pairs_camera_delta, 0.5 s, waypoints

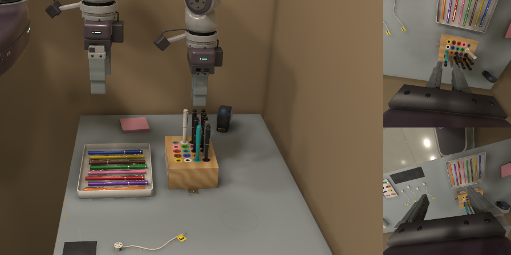R -180 -100 1048, -4 89 45, -5 -45 89, 94. L 16 -67 1169, -4 89 45, -10 -45 89, 27. Camera 1536, 4 -89 -45

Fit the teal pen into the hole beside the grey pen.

done
